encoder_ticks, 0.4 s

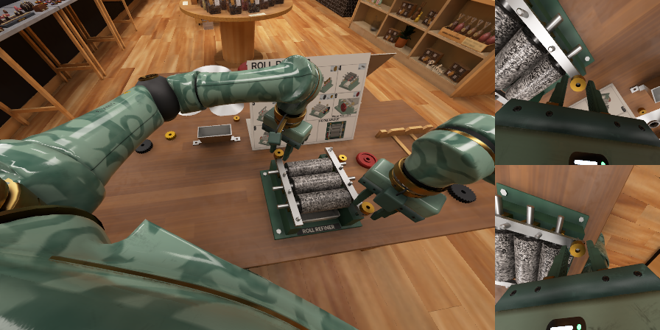R joints 102 47 -98 126 -123 101 74, 393 -174 944, -1 0 -100, -45 -89 0, 35. L joints 85 22 -77 100 122 -124 -79, 471 67 945, 0 0 -100, 30 96 0, 35. Torso joints 296. Base. Camera 150 29 1320, 53 23 -82, 40 -92 0
3211,2580,931,3480,652,3201,2894,35,3019,2302,1175,3180,3436,637,1148,35,296,0,0,2048

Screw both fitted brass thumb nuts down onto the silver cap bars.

3274,2571,859,3482,697,3140,2351,35,3087,2313,1089,3181,3431,741,1676,35,296,0,0,2048
